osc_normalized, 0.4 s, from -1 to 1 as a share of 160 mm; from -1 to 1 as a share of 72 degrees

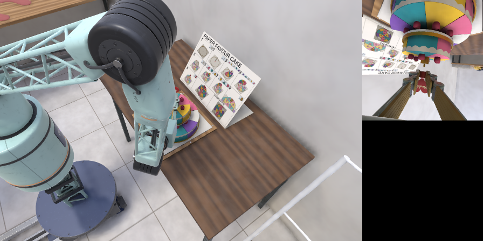R 616 -203 202, 70 69 -16, -70 71 0, 22. Base. Camera 265 -797 971, 33 49 -80, 83 -56 0

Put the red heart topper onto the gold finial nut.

[-0.006, -0.004, -0.072, 0.000, 0.000, 0.006, 0.77, 0.000, 0.000, 0.000]
